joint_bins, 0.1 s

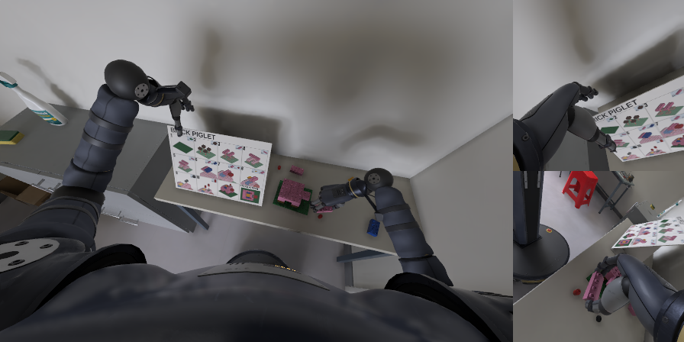R joints 1 33 -9 102 69 -91 -81, 368 -240 855, 0 -1 -100, -14 99 -1, 59, tips 15 9 124, 24 82 125, 7 83 125, -10 41 57, -21 41 52. L joints 35 42 -17 117 40 -98 31, 535 282 1111, 0 0 -100, -100 0 0, 96, tips 15 12 123, 21 -106 124, 4 -106 125, -13 -107 122, -28 -104 102. Torso joints 811. Base. Camera 118 6 1507, 52 5 -85, 9 -100 0

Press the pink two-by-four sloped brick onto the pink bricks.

145 122 112 118 128 117 115 116 128 128 128 128 128 128 128 128 128 128 128 128 128 128 128 128 128 128 128 128 128 128 255 128 128 128 128 128 128 128 128 128 128 128 128 128 128 128 128 128 128 128
